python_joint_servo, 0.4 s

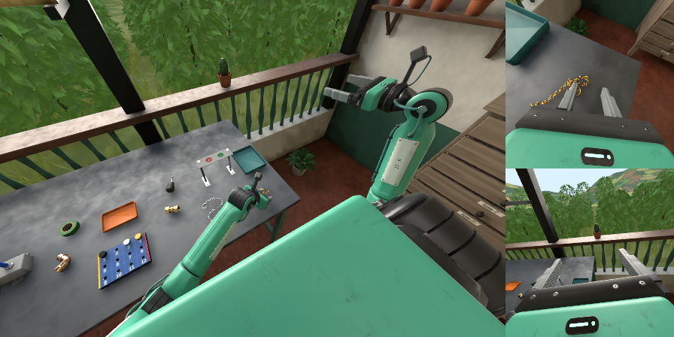R joints 7 34 55 133 -106 81 -12, 449 -510 1245, 97 20 -12, 20 -98 4, 110. L joints 22 -7 -61 87 -159 60 -7, 447 -278 802, 24 -66 -71, -94 -34 0, 46. Torso joints 684. Camera 121 -39 1471, 57 -30 -77, -47 -88 0
right.servo_j([0.128, 0.593, 0.958, 2.319, -1.848, 1.406, -0.217])
right.gripper.move(0.110)
left.servo_j([0.387, -0.120, -1.060, 1.525, -2.767, 1.039, -0.124])
left.gripper.move(0.046)
torso.move(0.684)

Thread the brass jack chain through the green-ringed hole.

left.servo_j([0.377, -0.104, -1.062, 1.536, -2.767, 1.032, -0.127])
